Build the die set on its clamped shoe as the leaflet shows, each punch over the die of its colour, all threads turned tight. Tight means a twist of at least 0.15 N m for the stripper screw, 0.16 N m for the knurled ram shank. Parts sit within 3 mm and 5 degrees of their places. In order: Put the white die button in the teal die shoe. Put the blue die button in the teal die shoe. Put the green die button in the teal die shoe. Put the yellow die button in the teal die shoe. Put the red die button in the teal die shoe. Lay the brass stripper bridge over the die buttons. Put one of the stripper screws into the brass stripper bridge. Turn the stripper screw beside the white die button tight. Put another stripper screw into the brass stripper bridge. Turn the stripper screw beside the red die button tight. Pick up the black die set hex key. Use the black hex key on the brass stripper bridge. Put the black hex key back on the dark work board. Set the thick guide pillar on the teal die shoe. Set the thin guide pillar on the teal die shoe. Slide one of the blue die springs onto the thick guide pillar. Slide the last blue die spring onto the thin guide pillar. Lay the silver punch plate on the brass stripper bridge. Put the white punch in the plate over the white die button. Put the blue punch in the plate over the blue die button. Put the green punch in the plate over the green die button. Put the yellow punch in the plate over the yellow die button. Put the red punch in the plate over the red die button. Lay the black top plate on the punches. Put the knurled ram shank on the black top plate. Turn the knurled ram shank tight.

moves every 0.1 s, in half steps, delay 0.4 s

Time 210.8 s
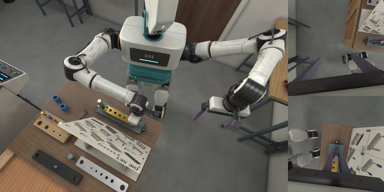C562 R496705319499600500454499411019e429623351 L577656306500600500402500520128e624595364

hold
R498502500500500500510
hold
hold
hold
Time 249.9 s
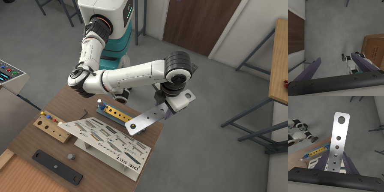C562 R517635308500600500549500413054e452600320 L562631515500600500478500402128e503569565

B500500428
R500496502 B500500432
B500500438
B500500447
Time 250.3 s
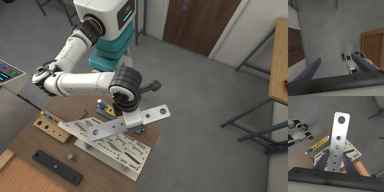C562 R484636296500600500530500404054e425600321 L572631490500600500459500409128e523569551

L499500504 B500500458
R504496501 B500500470
B500500484
R506494501 L501500504
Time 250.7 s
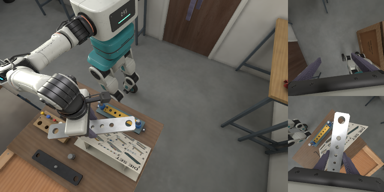C562 R451636291500600500510500400054e397601328 L576631463500600500441500419128e540569532

hold
R501496502
hold
hold
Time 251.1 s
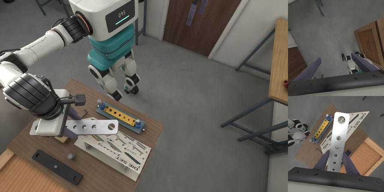C562 R438636291500600500502500400054e385600333 L576631453500600500435500424128e547569523

hold
hold
hold
R500506500e502508500 L500510500e500510500
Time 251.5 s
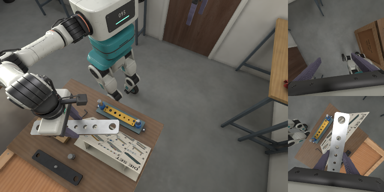C562 R439636291500600500502500400054e385600333 L576631454500600500435500424128e547569523

R500522500e502526500 L500526502e500526500
R500538502e500538500 L500542502e500540500
R500544502e500544500 L500548500e502544500
R500542502e500542500 L500546500e502542500
R500534500e502536500 L500538502e500538500
R500518500e504528499 L500524502e498532500
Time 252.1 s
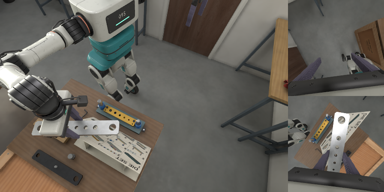C562 R439638291500600500502500400054e385603333 L576633454500600500435500424128e547572523

hold
hold
hold
hold
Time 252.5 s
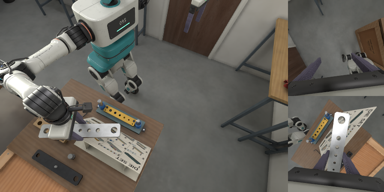C562 R439649291500600500502500400054e385613333 L576643454500600500435500424128e547581524

hold
R504492517500484500500
R506488534500468500500e488494507
R508490551500452500500e481494510
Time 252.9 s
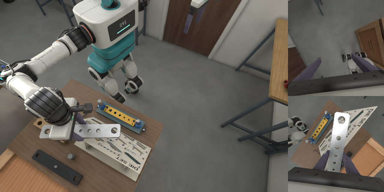C562 R439649291500600500502500400054e385614333 L576644454500600500435500424128e547583523

R512494561500438500500e482502508
R515500563500432500500e486502507
R516502562502432500500
R517504558502432500500
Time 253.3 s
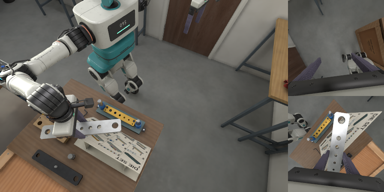C562 R440649295500600500514500401054e384614334 L576644454500600500435500424128e547583523

R518508554502432500500
R520512552500432500500
R523512549500432500500
R524514545500432500500
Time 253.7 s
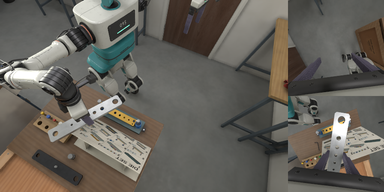C562 R443649308500600499560499420054e380615335 L576644454500600500435500424128e547583523

R525518541502432500500e507494498
R526522537502430500500e509490498
R527524531500430500500
R528528529498432500500
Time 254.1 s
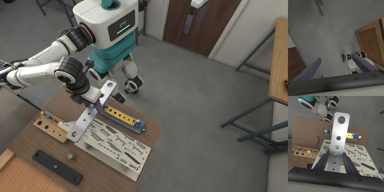C562 R447652320500600499593499462054e380616335 L576644454500600500435500424128e547583523

R530534528500432500500
R532542522500432500500
R535550519500432500500
R533566516500434500500
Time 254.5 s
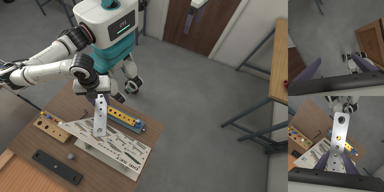C562 R453657328500600500599500516054e382615334 L576644454500600500435500424128e547583523

R532578512500438500500e521506491
R525586508500452500500e516510492
R517584504500468500500e516514492
R510568502500484500500e508514494
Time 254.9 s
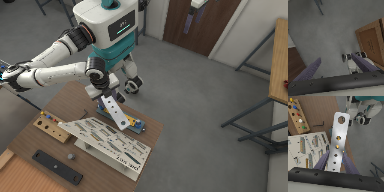C562 R460668333500600500577500564054e387616332 L576644454500600500435500424128e547583523

R504546501500494498500e500510498
R500520500
hold
hold
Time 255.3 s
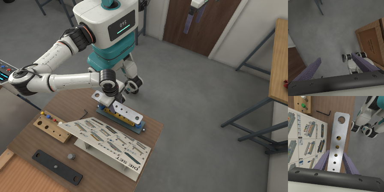C562 R466687335500600500548500588054e391618330 L576644454500600500435500424128e547583523

hold
hold
hold
R500504500
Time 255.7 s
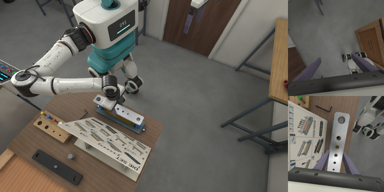C562 R466693335500600500546500589054e391620330 L576644454500600500435500424128e547583523

R500510500
R500510500
R500506500
R500506502
R500506502
hold
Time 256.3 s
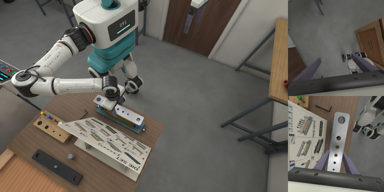C562 R466695335500600500546500589054e391620330 L576644454500600500435500424128e547583523

hold
hold
hold
R500506500
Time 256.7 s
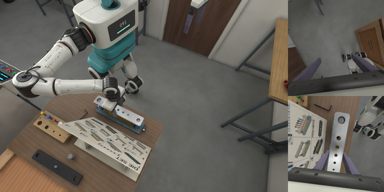C562 R466697335500600500546500589054e391621330 L576644454500600500435500424128e547583523

R500518500
R500528500
R502532500
R500530500
R500524500
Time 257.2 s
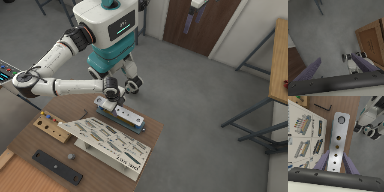C562 R466698335500600500546500589054e391621330 L576644454500600500435500424128e547583523

R500516500
R500508500
R500502500
hold
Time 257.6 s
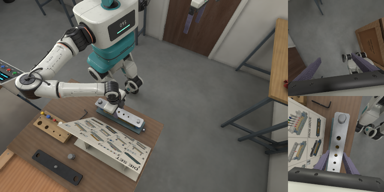C562 R466705335500600500546500589054e393623329 L576644454500600500435500424128e547583523

hold
R500496500
hold
hold
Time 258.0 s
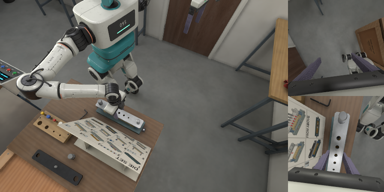C562 R466708335500600500546500589054e393624329 L576644454500600500435500424128e547583523

hold
R500500500500500500510
R500500500500500500509
hold
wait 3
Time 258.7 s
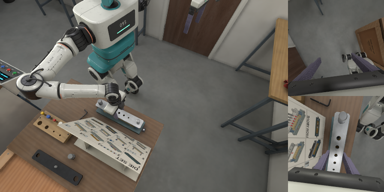C562 R466708335500600500546500589055e393624329 L576644454500600500435500424128e547583523

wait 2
R498480501
R491458504500504502500
R463446509500520502500
R430448516500536500477
R407460517500546500500
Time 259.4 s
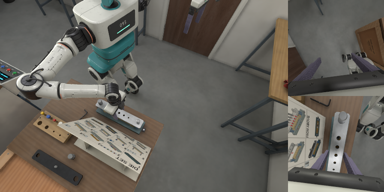C562 R466708335500600500546500589063e393624329 L576644454500600500435500424128e547583523

R398470512500550500500
R396478505500554500500
R395484501501554502500
R394490495501554502500e422564582
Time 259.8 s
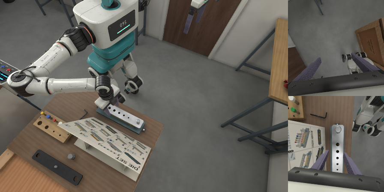C562 R455696337500600500562500579063e383624332 L576644454500600500435500424128e547583523

R396494489501556502500e432556586
R395500483501556502500e439528588
R395502476501556502500e443500591
R396506471500554502500e455476584
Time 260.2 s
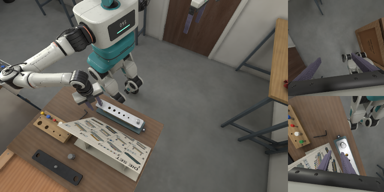C562 R433692338501600500588499548040e361635347 L576644454500600500435500424128e547583523

R398512463500554502500e461458577
R401518457500552502500e476462558
R406526454500550502500e486482542
R416540455500544502500e491496529
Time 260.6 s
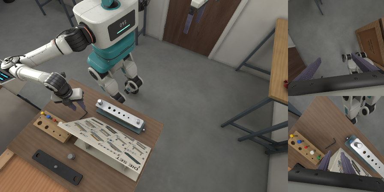C562 R410692334501600500600499508040e347643368 L576644454500600500435500424128e547583523

R430550458500538502500e497504514
R454550470500526502500
R477544484498512501500
R493526496498504501500
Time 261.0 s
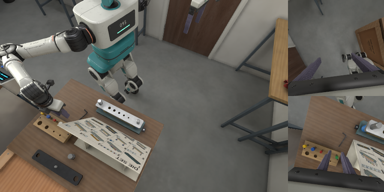C562 R389697325501600501595500469040e341636381 L576644454500600500435500424128e547583523

hold
R502500500
hold
hold
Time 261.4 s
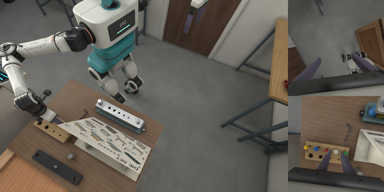C562 R380707320500600500589500454040e340637383 L576644454500600500435500424128e547583523

hold
R502516500
R502532499
R500534498
R500530500e500506500
R500518500e500508502
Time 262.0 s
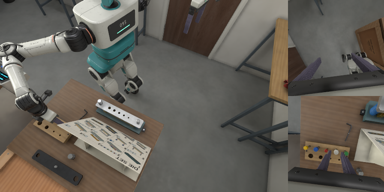C562 R380707320500600500589500454040e340637383 L576644454500600500435500424128e547583523

hold
hold
R500500500500500500460
hold
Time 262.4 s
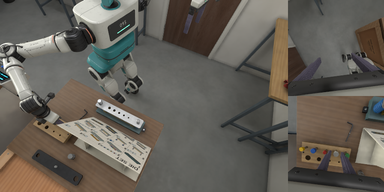C562 R380714320500600500589500454040e340637383 L576644454500600500435500424128e547583523

hold
hold
hold
hold
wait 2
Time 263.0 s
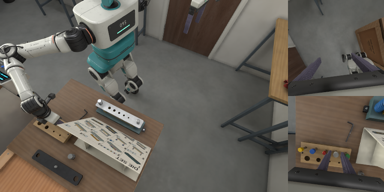C562 R380714320500600500589500454032e340638383 L576644454500600500435500424128e547583523

R500478500
R500454500
R500442502e499498504
R500436500
R502424500
R502416500
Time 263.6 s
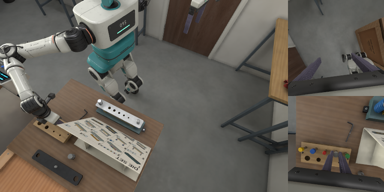C562 R380713320500600500589500454022e340637383 L576644454500600500435500424128e547583523

R503426503
R511446505e500474492
R538472513e505462487
R566496524e507472479
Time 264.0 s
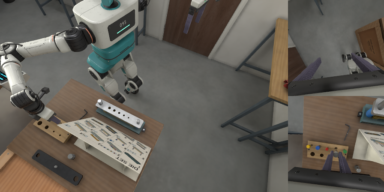C562 R380698320500600500589500454022e340636383 L576644454500600500435500424128e547583523

R585510531e509488471
R593516533
R595514533502508500500
R597512534503518503500
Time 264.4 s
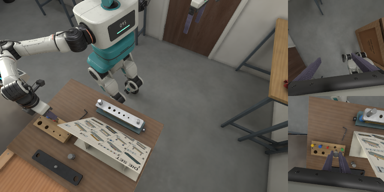C562 R384686321500600500589500454022e341630381 L576644454500600500435500424128e547583523

R597510532505530505500
R596506530507542506500
R594502527508556508500
R593496525510564509500
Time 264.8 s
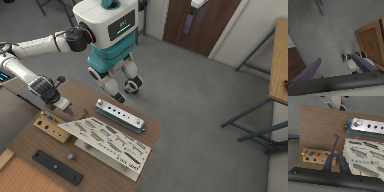C562 R404689328499600500588501452022e344628372 L576644454500600500435500424128e547583523

R587492523515568508500
R578488519515570506500
R571484513515570506500
R564482509516568504500
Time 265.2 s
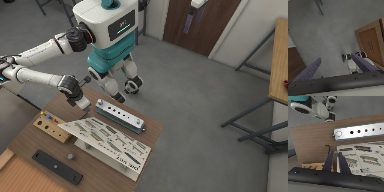C562 R425690335494600506569509428022e357628351 L576644454500600500435500424128e547583523

R550490506512554501500
R534502502508536500500
R518520500504518499500
R506532499500506500500
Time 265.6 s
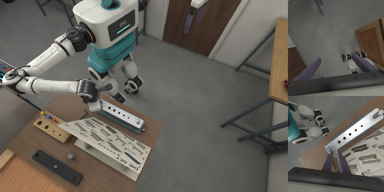C562 R443688339495598520523521405022e373631338 L576644454500600500435500424128e547583523

R500522500
hold
R500500500
hold
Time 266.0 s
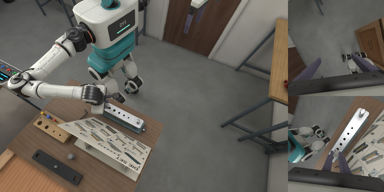C562 R451689340501596528495528404022e377632335 L576644454500600500435500424128e547583523

hold
R500506500
R500510500
R500510498
R500506498
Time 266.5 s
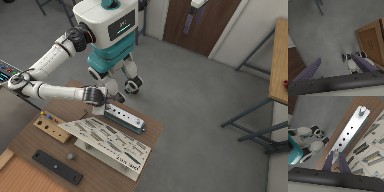C562 R451692340501596527494527404022e377632335 L576644454500600500435500424128e547583523

hold
R500502498
hold
R500500498498500500500
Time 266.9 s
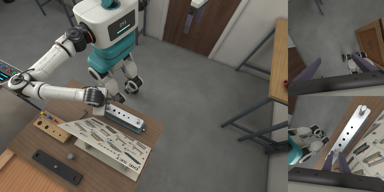C562 R451693339501596527494528404022e377632335 L576644454500600500435500424128e547583523

R501500504484500500500
R500500510469500501500
R501500515465500502500
R501500515468500503500
